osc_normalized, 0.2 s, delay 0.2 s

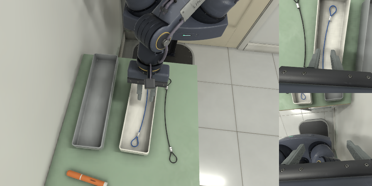R 232 -200 264, 0 0 -100, 0 -100 0, 110. L 541 -91 72, 28 -1 -96, -3 -100 0, 26. Camera 798 -88 624, -43 -4 -90, -11 99 1

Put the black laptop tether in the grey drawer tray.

[0.000, 0.000, 0.000, 0.000, 0.000, 0.000, -1.00, 0.071, 0.187, -0.051, 0.002, -0.001, 0.053, 0.53]
